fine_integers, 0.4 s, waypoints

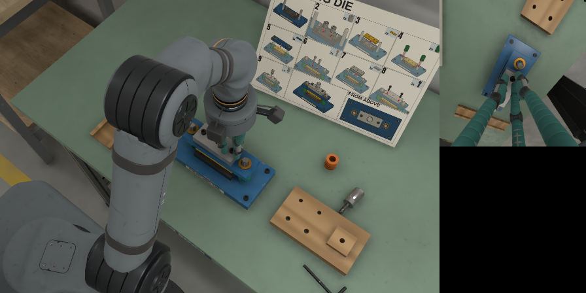R 470 -81 125, 0 0 -100, -33 -94 0, 20. Camera 111 -365 970, 36 32 -88, 61 -79 -4
46990,-8132,12546,-30944,5291,-66,1972

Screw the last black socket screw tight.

47002,-8133,12500,-27664,14868,-74,0
